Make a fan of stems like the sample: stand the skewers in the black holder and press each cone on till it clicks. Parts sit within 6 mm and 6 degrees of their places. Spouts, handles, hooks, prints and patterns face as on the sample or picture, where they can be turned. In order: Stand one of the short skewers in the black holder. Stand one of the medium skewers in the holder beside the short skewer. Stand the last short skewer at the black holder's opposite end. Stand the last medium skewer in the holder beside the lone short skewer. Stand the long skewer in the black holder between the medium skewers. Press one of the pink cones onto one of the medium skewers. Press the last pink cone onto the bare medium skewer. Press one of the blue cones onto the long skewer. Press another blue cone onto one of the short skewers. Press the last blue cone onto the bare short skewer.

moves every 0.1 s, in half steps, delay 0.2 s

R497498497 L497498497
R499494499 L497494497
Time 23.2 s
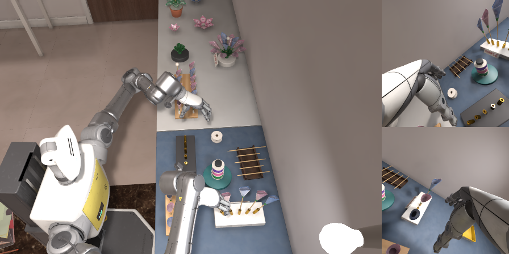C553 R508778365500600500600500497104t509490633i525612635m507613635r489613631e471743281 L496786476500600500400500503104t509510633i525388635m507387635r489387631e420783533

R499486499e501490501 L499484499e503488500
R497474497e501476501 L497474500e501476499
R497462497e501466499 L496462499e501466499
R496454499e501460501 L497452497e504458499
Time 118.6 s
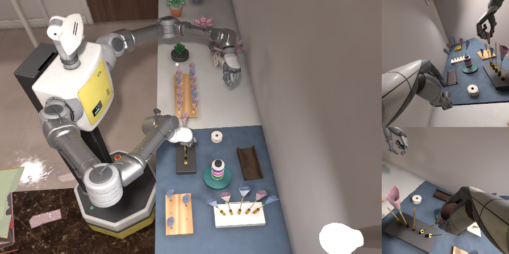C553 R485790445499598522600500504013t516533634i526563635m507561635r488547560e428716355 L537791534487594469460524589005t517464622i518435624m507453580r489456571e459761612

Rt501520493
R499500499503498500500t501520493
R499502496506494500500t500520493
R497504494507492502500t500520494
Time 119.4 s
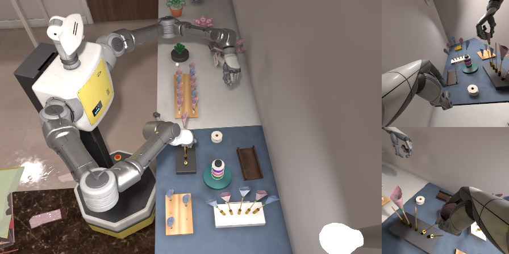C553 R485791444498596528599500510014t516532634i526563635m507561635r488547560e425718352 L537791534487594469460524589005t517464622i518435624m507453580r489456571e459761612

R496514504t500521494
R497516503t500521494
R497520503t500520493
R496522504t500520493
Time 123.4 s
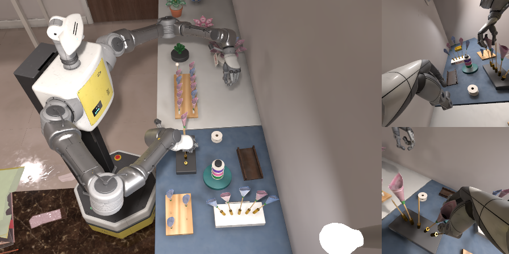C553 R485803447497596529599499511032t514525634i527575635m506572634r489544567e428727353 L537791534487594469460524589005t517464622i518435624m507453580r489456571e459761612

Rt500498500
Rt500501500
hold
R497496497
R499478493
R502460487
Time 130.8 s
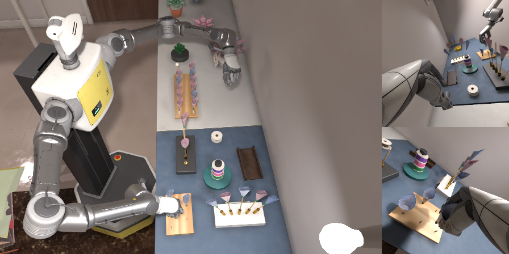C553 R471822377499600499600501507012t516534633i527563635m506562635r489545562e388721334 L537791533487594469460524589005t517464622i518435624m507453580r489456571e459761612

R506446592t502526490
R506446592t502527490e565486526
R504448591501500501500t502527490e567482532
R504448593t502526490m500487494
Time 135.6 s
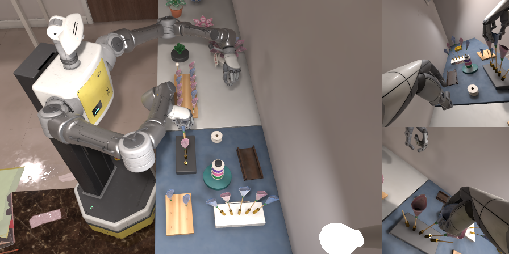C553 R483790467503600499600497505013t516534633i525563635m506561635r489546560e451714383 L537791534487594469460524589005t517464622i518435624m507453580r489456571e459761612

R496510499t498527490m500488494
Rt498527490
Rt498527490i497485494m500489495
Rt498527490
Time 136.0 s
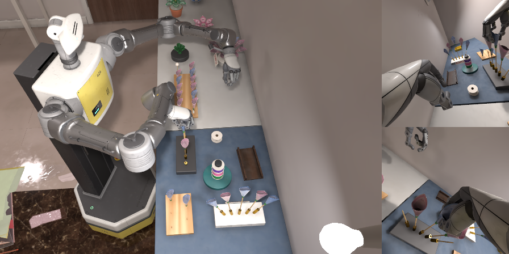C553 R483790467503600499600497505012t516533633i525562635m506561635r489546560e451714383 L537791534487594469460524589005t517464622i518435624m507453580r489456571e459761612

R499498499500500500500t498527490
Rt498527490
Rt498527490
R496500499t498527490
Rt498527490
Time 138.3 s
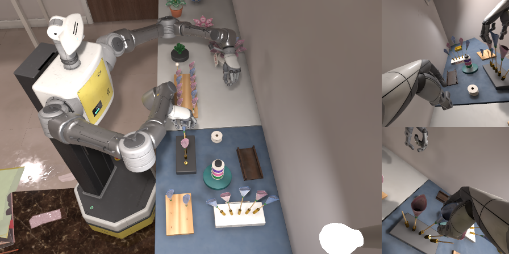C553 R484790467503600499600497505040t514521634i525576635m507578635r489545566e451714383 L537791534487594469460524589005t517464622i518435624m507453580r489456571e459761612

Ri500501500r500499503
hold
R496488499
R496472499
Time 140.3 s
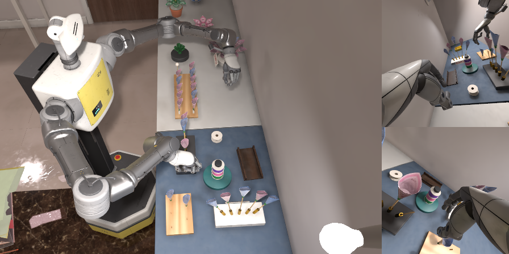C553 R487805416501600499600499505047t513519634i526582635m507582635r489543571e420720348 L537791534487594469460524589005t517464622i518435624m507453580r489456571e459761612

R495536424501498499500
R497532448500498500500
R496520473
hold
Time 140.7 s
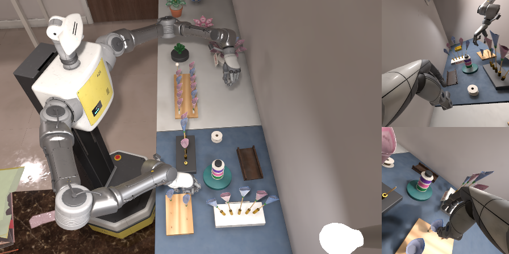C553 R486814398500600500600500507047t513519634i526582635m507582635r489543571e407722341 L537791533487594469460524589005t517464622i518435624m507453580r489456571e459761612

R500498500
hold
R497498500
R500510500
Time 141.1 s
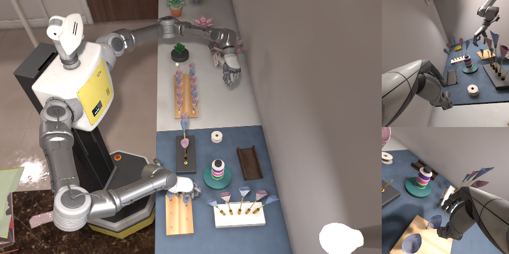C553 R486816396500600500600500507047t513519634i526582635m507582635r489543571e406723340 L537791534487594469460524589005t517464622i518435624m507453580r489456571e459761612

R503528500501498501500
R501544501
R499552501
R497554500
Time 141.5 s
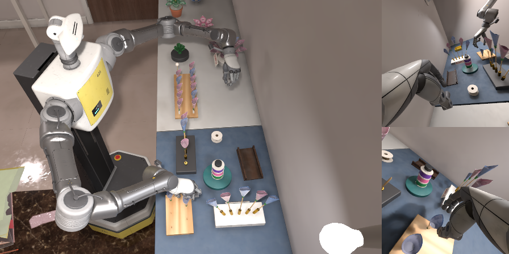C553 R486820396500600500600500508047t513519634i526582635m507582635r489543571e407725340 L537791534487594469460524589005t517464622i518435624m507453580r489456571e459761612

R494552500
R494544500
R497534500
R497518500
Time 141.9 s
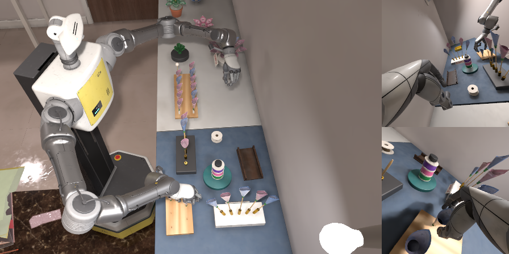C553 R486832396499600500600501508047t513519634i526582635m507582635r489543571e409733341 L537791533487594469460524589005t517464622i518435624m507453580r489456571e459761612

R497506500
hold
hold
Rt500501500i500499500m500499500
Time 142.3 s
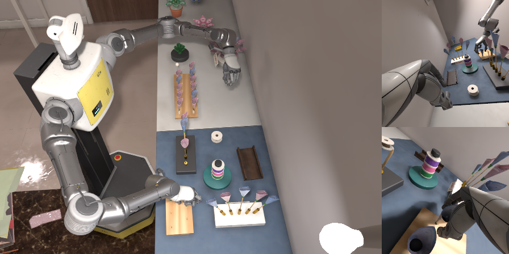C553 R486836396500600500600500508047t513519634i526582635m507582635r489543571e410736341 L537791534487594469460524589005t517464622i518435624m507453580r489456571e459761612

Rt501504500i500496500m500496500
Rt501505500i500495500m500495500
Ri500495500m500495500
Rt501504500i500495500m500495500
Rt501503500i500495500m500495500
Rt501503500i500495500m500495500
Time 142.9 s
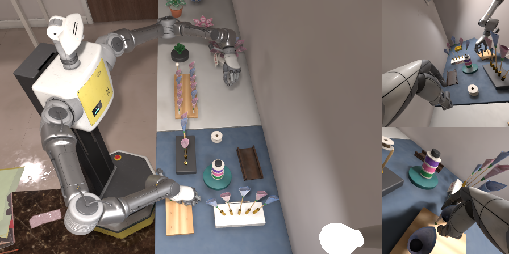C553 R486836396500600500600500508038t514523634i526577635m507578635r489543571e410737341 L537791534487594469460524589005t517464622i518435624m507453580r489456571e459761612

Rt501503500i500495500m500495500
Rt501504500i500495500m500495500
Ri500495500m500495500
Rt501504500i500495500m500495500
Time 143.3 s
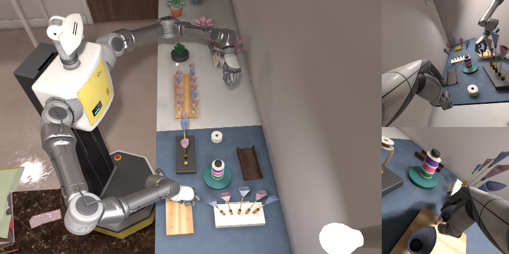C553 R486836396500600500600500508029t515527634i526571635m507571635r489543571e410737341 L537791534487594469460524589005t517464622i518435624m507453580r489456571e459761612

Rt501504500i500495500m500495500
Ri500495500m500495500
Rt500499500i500494500m500498500
Rt501507498i499496498m500497498
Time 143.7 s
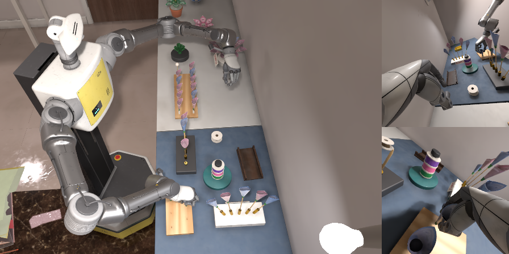C553 R486836396500600500600500508019t515531634i526565636m507566635r489543571e410737341 L537791534487594469460524589005t517464622i518435624m507453580r489456571e459761612

Rt502519494i498493497m499493496r500501497
Rt503529490i498490495m499489494r500500497
R499486499t502525492r500500497
R499468499t502524492i498488495r500500497
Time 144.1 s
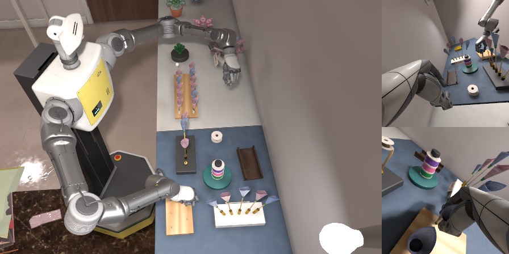C553 R486836396500600500600500508016t515531634i526562635m507563635r489543571e410736341 L537791534487594469460524589005t517464622i518435624m507453580r489456571e459761612

R499460501t502524491m500489495r500500497
R497462506503500500500t502525491r500500497
R495458518507502499500t502525491i497487496m499488495r500501497e501476501
R494452534513504499500t502525490i497487495r500501497
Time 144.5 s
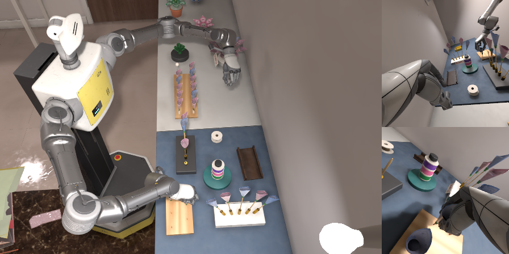C553 R486830396500600500600500508013t516534634i526563635m507563634r489544566e409733341 L537791533487594469460524589005t517464622i518435624m507453580r489456571e459761612

R495444549516504499500t502527490i497486495m499487494r500501497
R496436562521502499500t502527490i497486494
R496438568525502500500t502526490r500501498
R498442569528502500500t502527490
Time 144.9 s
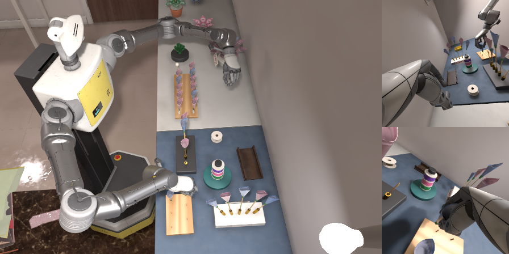C553 R486820403501600508600498505013t516534633i526563635m506563635r489545562e408728341 L537791533487594469460524589005t517464622i518435624m507453580r489456571e459762612

R498448572530502502500t502527490r500502499
R496456571531502503500t502527490
R495468558525500503500t502527490
R495482541517498503500t502527490
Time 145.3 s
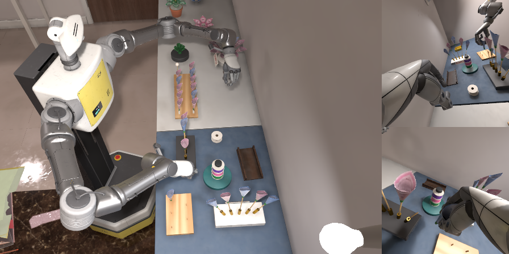C553 R486808418501597525600498504013t516534634i526563635m507563635r489546561e409726341 L537791534487594469460524589005t517464622i518435624m507453580r489456571e459762612

R495490524t502527490
Rt502527490
Rt502527490
Rt502527490
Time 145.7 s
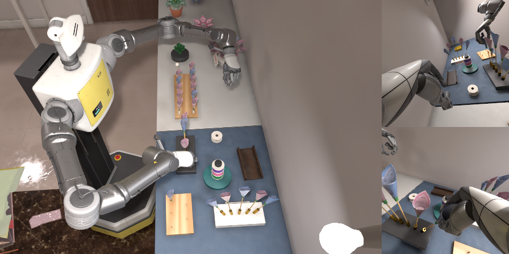C553 R485802430499591540600500503013t516534634i526563635m507563635r489547560e412727342 L537791534487594469460524589005t517464622i518435624m507453580r489456571e459762612

Rt502527490
Rt502527490
Rt502527490
R496500499t502527490
Rt502527490
Rt502527490
Rt502527490
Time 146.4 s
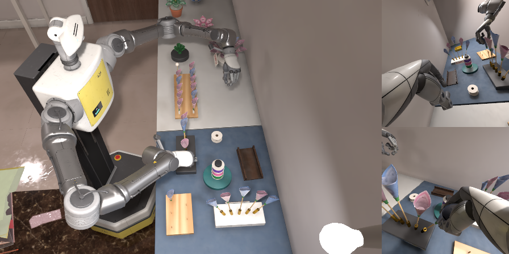C553 R485802430499591541600500504013t516534634i526563635m507563635r489547560e412727342 L537791534487594469460524589005t517464622i518435624m507453580r489456571e459762612

Rt502527490
Rt502527490
R497502500500504500500t502527490
R497506503500506500500t501527490
R497510506t501527490
R498514507t501527490
R497514506t501527490
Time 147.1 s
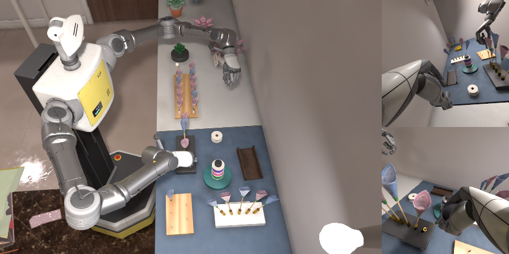C553 R485803430500591541600500501013t516534634i526563635m507563635r489547560e412728342 L537791534487594469460524589005t517464622i518435624m507453580r489456571e459762612

R497514506t501527490
R497516508t501527490
R497522508t501527490
R497524508t501527490e514514509
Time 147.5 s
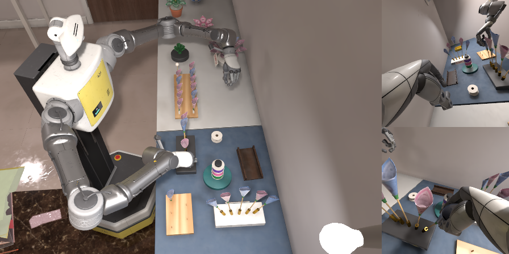C553 R485806432500591541600500501013t516534634i526563635m507563635r489547560e413731343 L537791534487594469460524589005t517464622i518435624m507453580r489456571e459762612

R497520508t501527490
R496514507t501527490
R496510504t501527490
R497504503t501527490
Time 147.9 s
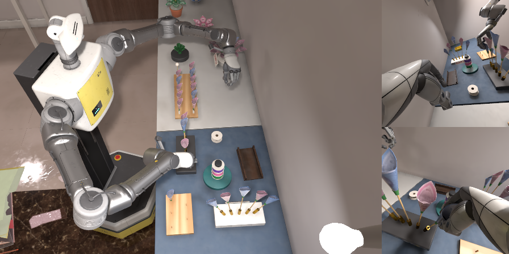C553 R485811434500591541600500501013t516534634i526563635m507563635r489547560e416734345 L537791534487594469460524589005t517464622i518435624m507453580r489456571e459761612

R497504503t501527490
Rt501527490
R497506503t501527490
Rt501527490
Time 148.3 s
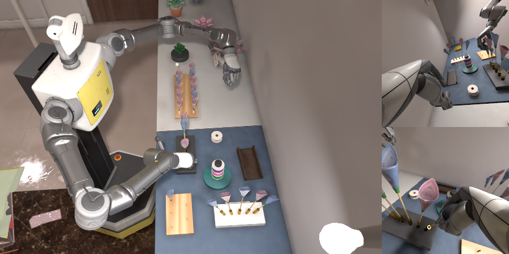C553 R485813435500591540600499501013t516534634i526563635m507563635r489547560e416736345 L537791533487594469460524589005t517464622i518435624m507453580r489456571e459761612

R497508503t501527490
R496508504t501527490
R496510504t501527490
Rt501527490m499488495
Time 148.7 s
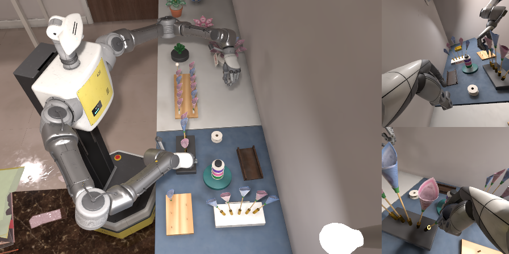C553 R485813435500591540600499501013t516534634i526563635m507563635r489547560e416736345 L537791533487594469460524589005t517464622i518435624m507453580r489456571e459761612

Rt501527490
Rt501526490i497484495
Rt499517494m500498500
Rt498513495i497483494m500501501
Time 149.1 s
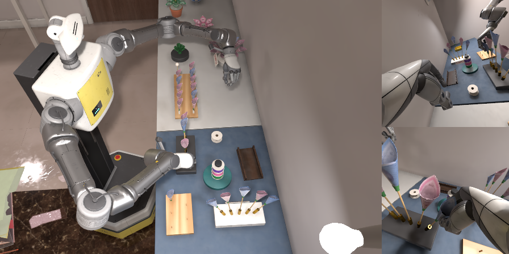C553 R485815435500591541600500501003t517540632i526564635m506552630r489547560e417737345 L537792534487594469460524589005t517464622i518435624m507453580r489456571e459761612

Rt498512496i497485495
Rt499506498i498494498
Rt500501500i499501500m500499499
Rt500501499i499502500m500500499
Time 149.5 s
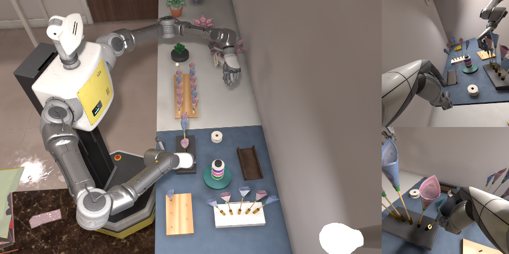C553 R485815435500591540600500501003t517539633i527563636m506553631r489547560e417737345 L537791534487594469460524589005t517464622i518435624m507453580r489456571e459761612

Rt500500499
Ri500501500m500502500
Rt500499500i500502500m500503500
R497498500t499494500i500506499m500508501r500499502
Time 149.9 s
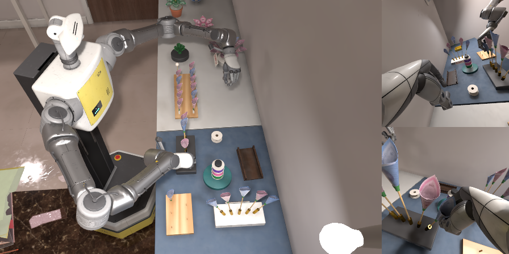C553 R485815435500591540600500501006t517537633i527566636m506553630r489547560e417737345 L537791534487594469460524589005t517464622i518435624m507453580r489456571e459761612

Rt498489501i499509499m501516503r500498505
Rt498486501i499510499m501519504r500499506
Rt498487501i499510500m500519504r500499506
Rt498490501i500508500m500513502r500499505
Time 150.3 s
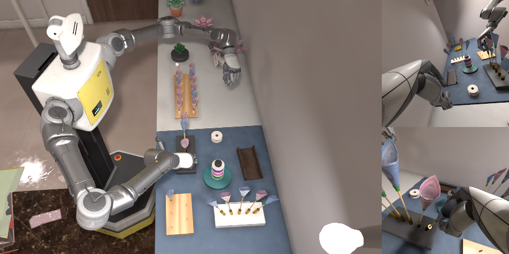C553 R485815435500591540600500501023t515530633i526573635m507565632r489545563e417737345 L537791534487594469460524589005t517464622i518435624m507453580r489456571e459761612

Rt499495500m500508501r500498504
Rt500499500i500502500r500499503
hold
R497486494r500500501
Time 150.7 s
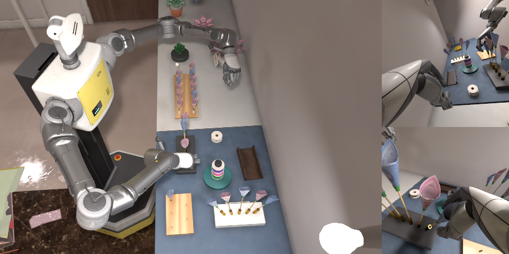C553 R485815435500591540600500501047t513519634i526582635m507581635r489544570e417737345 L537791534487594469460524589005t517464622i518435624m507453580r489456571e459761612

R500468486
R502458482
R500456480
R500472477499500499500
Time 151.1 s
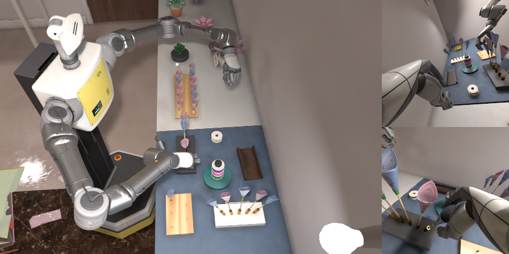C553 R485811434500591541600500501047t514519634i526582635m507582635r489544571e416735345 L537792534487594469460524589005t517464622i518435624m507453580r489456571e459761612

R500492472494500500500
R494510459487500501500
R481522443479500501500
R464526434472498500500
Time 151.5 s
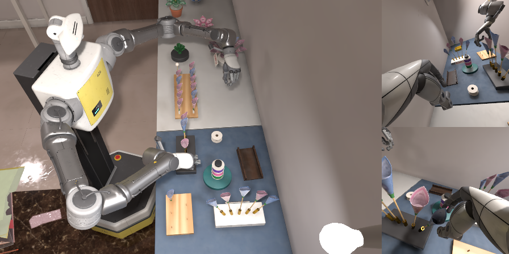C553 R486806428500593537600499501047t514520634i526582635m507582635r489544571e413729343 L537791534487594469460524589005t517464622i518435624m507453580r489456571e459761612

R449524433469496500500
R439522434469494500500
R439520440470494498500e465482487
R450516451476494498500
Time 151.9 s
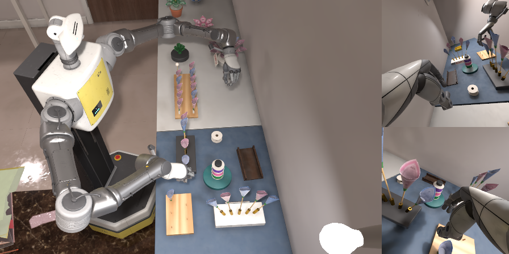C553 R477812413499598517600500503047t514520634i526582635m507582635r489544571e406726340 L537791534487594469460524589005t517464622i518435624m507453580r489456571e459761612

R468512464483496500500
R483508480489498500500
R492504494
R497500500499500501500
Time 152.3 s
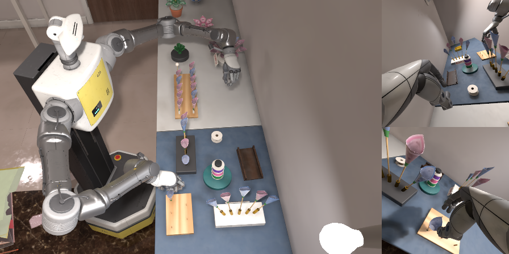C553 R468816403500600502600500506047t514520634i526582635m507582635r489544571e398723337 L537791534487594469460524589005t517464622i518435624m507453580r489456571e459761612

hold
hold
R499516501
R500534503500498500500
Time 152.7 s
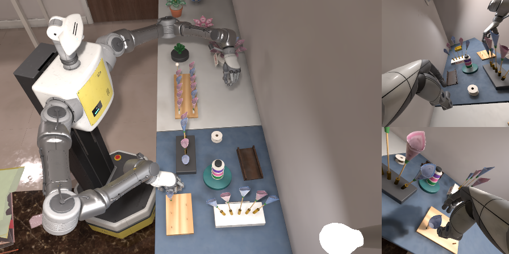C553 R468816402500600500600500507047t514520634i526582635m507582635r489544571e398723337 L537791533487594469460524589005t517464622i518435624m507453580r489456571e459761612

R500548503
R497554500
R496554499
R496550499
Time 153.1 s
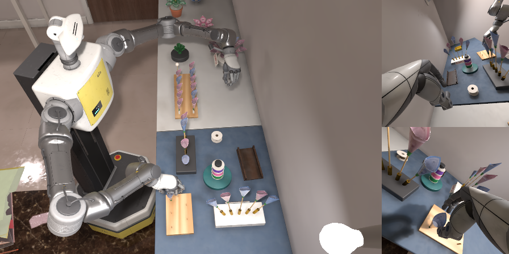C553 R468824403499600500600501508047t514520634i526582635m507582635r489544571e401728337 L537791534487594469460524589005t517464622i518435624m507453580r489456571e459761612

R497540500
R497528500
R497514500
hold
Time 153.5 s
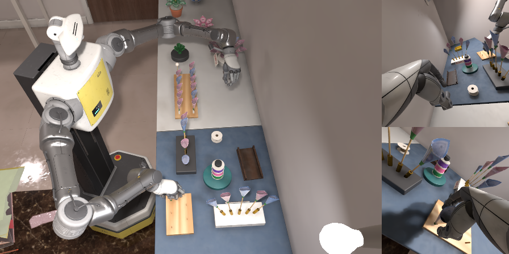C553 R468835403500600500600500508047t514520634i526582635m507582635r489544571e402736338 L537791533487594469460524589005t517464622i518435624m507453580r489456571e459761612

hold
hold
hold
R500498500
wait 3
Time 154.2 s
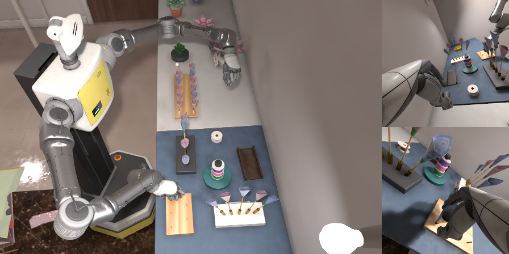C553 R468836403500600500600500508047t514520634i526582635m507582635r489544571e403738338 L537791534487594469460524589005t517464622i518435624m507453580r489456571e459761612

Rt500503500i500497500m500497500
Rt501504500i500495500m500495500
hold
Rt501504500i500495500m500495500
Ri500495500m500495500
Rt500503500i500495500m500495500
